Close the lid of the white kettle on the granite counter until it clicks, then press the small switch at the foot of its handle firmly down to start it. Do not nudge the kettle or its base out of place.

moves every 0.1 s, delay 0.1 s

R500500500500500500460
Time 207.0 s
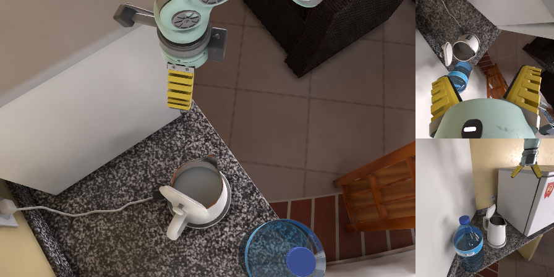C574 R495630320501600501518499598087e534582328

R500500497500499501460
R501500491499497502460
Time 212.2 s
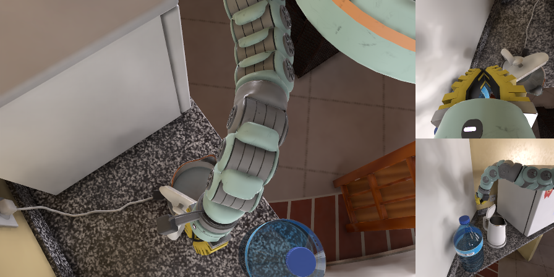C574 R500666256473590466451518585000e524624313

R474509500
R466513500501499500500
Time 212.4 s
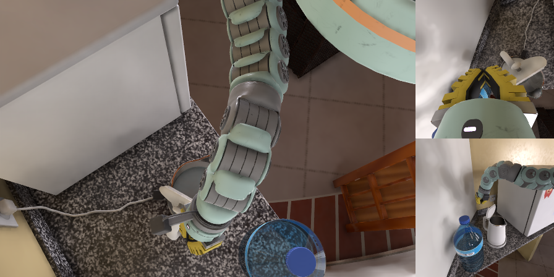C574 R497667256473590466451518586000e522624313

R463516502
R470518503
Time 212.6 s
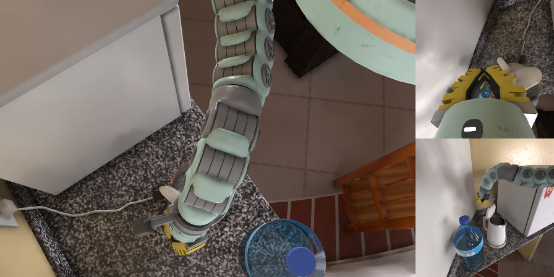C574 R488671256472590467451517585000e516625312

R482518505500499499500
R495518507501498499500
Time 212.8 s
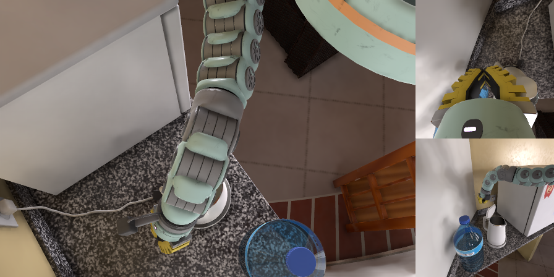C574 R484674256473590467451517585000e510625313

R505514512502496500500
R509509518503494500500
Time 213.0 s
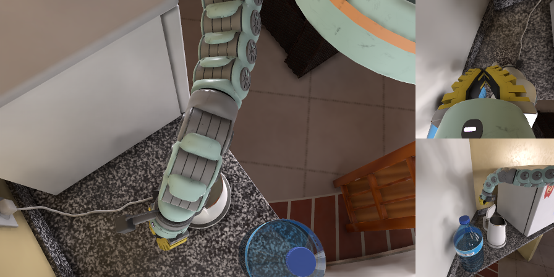C574 R483678258474591467449516585000e508627314

R514506524505491499500
R515504527506489499500
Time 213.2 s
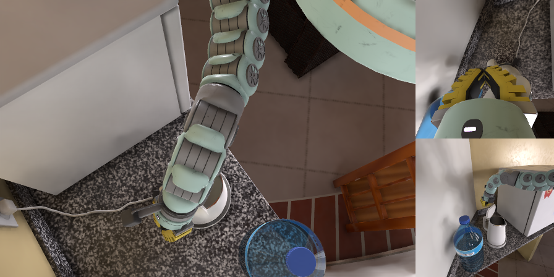C574 R485679262476592468445515582000e512630316

R517506529507487498500
R517510530508486498500
